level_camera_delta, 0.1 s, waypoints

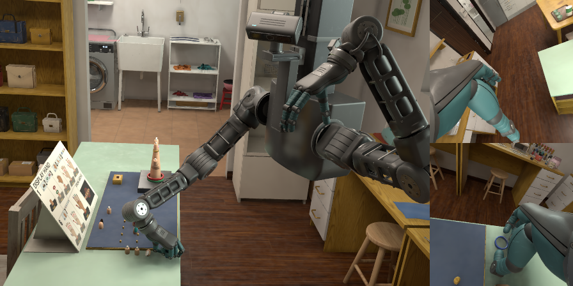R -100 978 1410, 6 98 20, 95 0 -31, 24, tips 17 20 106, 17 74 108, 6 44 74, -10 40 66. L 226 308 986, 0 100 0, 90 0 45, 96, tips 15 12 123, 21 -106 124, 4 -106 125, -13 -107 122. Base. Camera 980, 2 35 94, 100 -7 0

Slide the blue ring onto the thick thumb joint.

R500503500500500500501t500500500i500500500m500500500r500500500 L500500500 B500500500
